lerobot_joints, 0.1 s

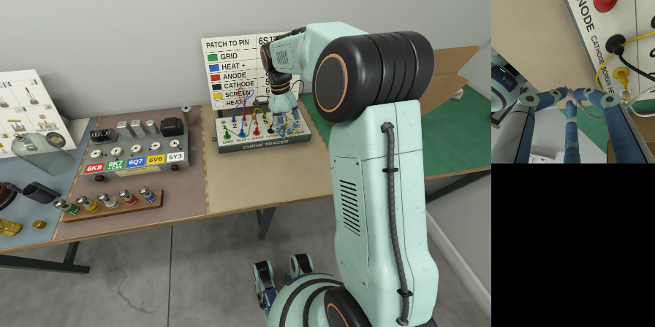R joints -2 32 75 -11 81 62, 495 -31 124, -29 -20 -94, 56 -83 0, 13, tips 0 -19 147, 12 3 145, -12 3 145. Torso joints 205. Base. Head -10 56. Camera 46 198 621, 55 -10 -83, -17 -98 0
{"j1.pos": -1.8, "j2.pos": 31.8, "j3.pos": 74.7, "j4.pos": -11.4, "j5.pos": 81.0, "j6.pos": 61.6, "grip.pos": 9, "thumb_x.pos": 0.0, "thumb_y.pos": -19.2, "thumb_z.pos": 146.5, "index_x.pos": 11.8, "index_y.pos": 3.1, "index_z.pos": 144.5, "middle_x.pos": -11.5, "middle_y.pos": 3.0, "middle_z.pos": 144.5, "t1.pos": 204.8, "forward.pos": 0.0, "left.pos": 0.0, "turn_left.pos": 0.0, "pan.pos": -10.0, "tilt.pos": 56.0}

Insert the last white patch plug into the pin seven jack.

{"j1.pos": -5.8, "j2.pos": 33.1, "j3.pos": 72.1, "j4.pos": -26.3, "j5.pos": 75.0, "j6.pos": 79.1, "grip.pos": 0, "thumb_x.pos": 0.0, "thumb_y.pos": -19.5, "thumb_z.pos": 147.1, "index_x.pos": 1.5, "index_y.pos": 2.6, "index_z.pos": 140.0, "middle_x.pos": -0.4, "middle_y.pos": 1.6, "middle_z.pos": 139.0, "t1.pos": 204.8, "forward.pos": 0.0, "left.pos": 0.0, "turn_left.pos": 0.0, "pan.pos": -9.9, "tilt.pos": 56.0}
